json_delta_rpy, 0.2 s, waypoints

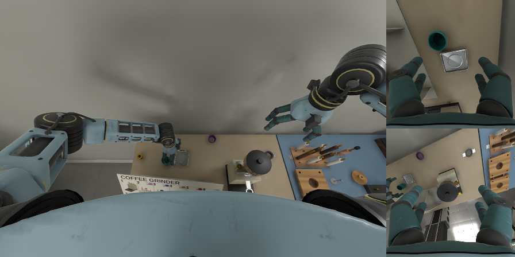R 331 -301 1193, 0 0 -100, -34 -94 0, 101, tips 19 -59 131, 19 58 131, -19 59 131, -19 -59 131. L 362 107 864, -1 0 -100, 96 -28 -1, 101, tips 19 58 131, 19 -59 131, -19 -59 131, -19 59 131. Base. Head 0 62. Camera 118 -1 1592, 47 0 -88, 0 -100 0

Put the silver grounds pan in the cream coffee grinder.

{"right": {"position": {"x": 0.1, "y": 0.0, "z": -0.1}, "thumb": {"thumb_x": 0.0, "thumb_y": 0.5, "thumb_z": -0.1}, "index": {"index_x": 0.0, "index_y": 0.3, "index_z": -0.1}, "middle": {"middle_x": 0.0, "middle_y": 0.3, "middle_z": 0.2}, "ring": {"ring_x": 0.0, "ring_y": 0.5, "ring_z": -0.2}}, "left": {"position": {"x": 5.0, "y": -31.8, "z": -52.5}, "rotation": {"roll": 0.0, "pitch": -0.4, "yaw": 9.0}, "thumb": {"thumb_x": -0.1, "thumb_y": 0.2, "thumb_z": -0.1}, "index": {"index_x": 0.0, "index_y": 0.0, "index_z": 0.2}, "middle": {"middle_x": 0.0, "middle_y": 0.4, "middle_z": -0.1}, "ring": {"ring_x": 0.0, "ring_y": 0.5, "ring_z": 0.1}}, "base": {"forward": 0.1, "left": 0.0, "turn_left": 0.0}, "head": {"pan": -0.1, "tilt": 0.0}}
